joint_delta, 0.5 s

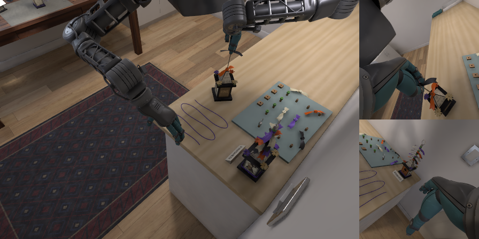R joints -24 56 23 122 76 -68 -26, 412 -385 1016, 1 0 -100, 78 63 0, 96, tips 15 -12 123, 21 106 124, 4 106 125, -13 107 122. L joints 85 8 -97 119 117 -99 -108, 193 11 1066, -1 1 -100, 75 -66 -1, 7, tips 14 -36 124, 24 -57 125, 6 -58 125, -10 -41 62. Torso joints 451. Base. Camera 815 -533 1612, -55 28 -79, 43 90 1

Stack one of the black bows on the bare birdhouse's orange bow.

R501501501501501499501500t500500500r500500500 L463493429471430540465493t501497499i500501500m501501500r500500500 T499 B500500500
